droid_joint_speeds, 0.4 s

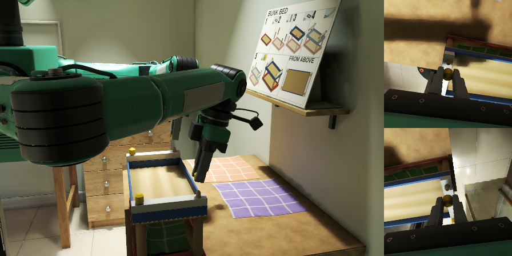R joints 98 62 -95 105 -76 102 44, 507 -360 233, -26 0 -97, 0 -100 0, 18. L joints 86 12 -79 95 95 -101 84, 506 -48 234, -14 1 -99, 0 -100 -1, 18. Torso joints 624. Base. Camera 346 -995 518, 21 94 -26, 98 -22 0

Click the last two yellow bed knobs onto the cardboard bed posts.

[-0.01, 0.00, 0.00, 0.00, -0.01, -0.01, 0.00, 1.00, -0.01, 0.00, -0.01, 0.01, -0.01, 0.01, 0.00, 1.00, 0.000, 0.000, 0.000, 0.000]
